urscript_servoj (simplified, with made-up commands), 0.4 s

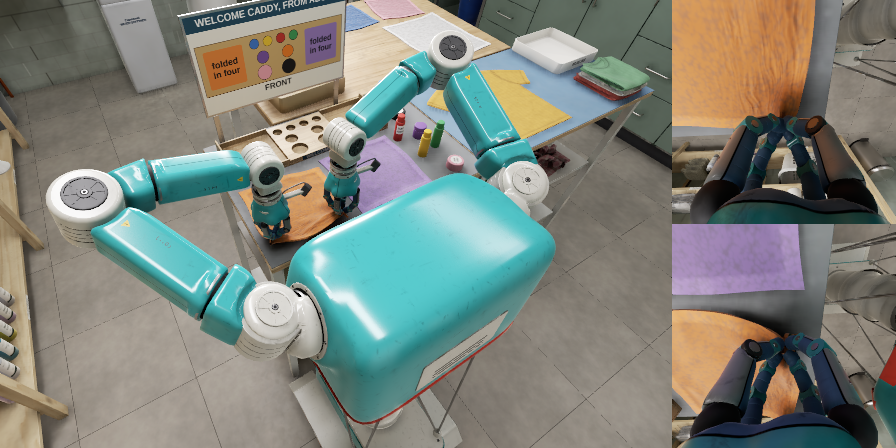R joints 116 36 -88 118 109 -71 -30, 316 -29 41, 0 0 -100, -65 76 0, 2, tips 0 -8 123, 11 0 124, 0 7 124, -11 0 123. L joints 106 59 -84 131 -75 77 -47, 327 148 41, -1 -1 -100, -75 -66 1, 2, tips 0 6 122, 3 0 119, 0 -9 121, -3 0 123. Torso joints 327. Base. Camera -200 326 747, 52 -35 -78, -53 -85 2
right: servoj([2.0240, 0.6327, -1.5364, 2.0640, 1.8997, -1.2453, -0.5179])
right: rq_move(251)
right: set_thumb([0.000, -0.008, 0.123])
right: set_index([0.011, 0.000, 0.124])
right: set_middle([0.000, 0.007, 0.124])
right: set_ring([-0.011, 0.000, 0.123])
left: servoj([1.8475, 1.0344, -1.4678, 2.2888, -1.3012, 1.3412, -0.8278])
left: rq_move(252)
left: set_thumb([0.000, 0.006, 0.122])
left: set_index([0.003, 0.000, 0.119])
left: set_middle([0.000, -0.009, 0.121])
left: set_ring([-0.003, 0.000, 0.123])
set_torso([0.327])
set_base([0.000, 0.000, 0.0000])

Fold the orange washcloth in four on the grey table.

right: servoj([2.0256, 0.6352, -1.5332, 2.0635, 1.9040, -1.2493, -0.5197])
right: rq_move(255)
right: set_thumb([0.000, 0.025, 0.094])
right: set_index([-0.032, 0.000, 0.077])
right: set_middle([0.000, -0.033, 0.077])
right: set_ring([0.032, 0.000, 0.078])
left: servoj([1.8489, 1.0341, -1.4663, 2.2874, -1.2987, 1.3429, -0.8282])
left: rq_move(255)
left: set_thumb([0.000, 0.001, 0.123])
left: set_index([0.003, 0.000, 0.124])
left: set_middle([0.000, -0.012, 0.123])
left: set_ring([-0.002, 0.000, 0.123])
